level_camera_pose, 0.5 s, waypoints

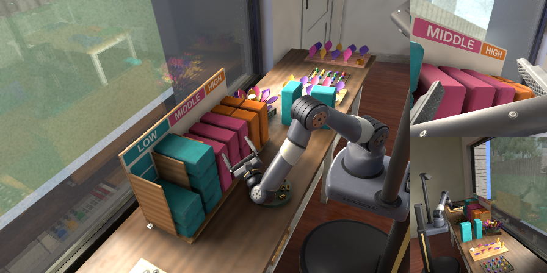R 0 805 971, -34 -31 89, 85 -50 15, 105. Base. Camera 1094, -9 60 80, 99 16 0
R500701493466469589585450515105 B500500500

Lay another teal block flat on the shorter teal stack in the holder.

R515695525503473596600503497105
